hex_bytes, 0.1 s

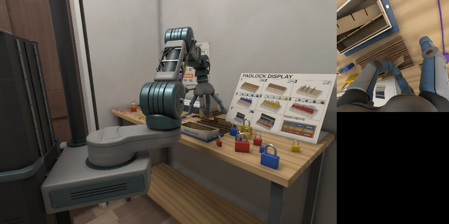R 194 253 994, 11 99 -4, 52 -2 86, 0, tips 0 -7 156, 97 0 156, 0 7 156, -97 0 156. Base. Camera 1146, -1 24 97, 100 4 0

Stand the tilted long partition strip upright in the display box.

7FB83486C8237F48F3FF3800800800800800800800800800800800800800800800
